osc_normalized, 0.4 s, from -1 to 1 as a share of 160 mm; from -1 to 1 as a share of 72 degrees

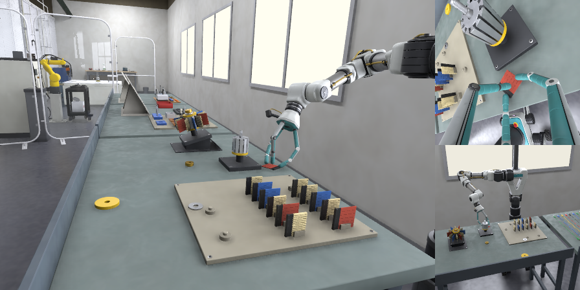R 402 -389 860, 46 36 -81, -69 -44 -58, 30, tips 0 3 195, 28 11 199, -29 11 199. Base. Camera 809 557 1179, -20 -95 -25, -98 20 4

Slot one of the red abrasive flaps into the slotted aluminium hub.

[0.001, 0.001, 0.094, 0.000, 0.000, 0.000, 0.82, 0.000, 0.000, 0.000, 0.000, 0.000, 0.000, 0.000, 0.000, 0.000, 0.000, 0.000, 0.000]
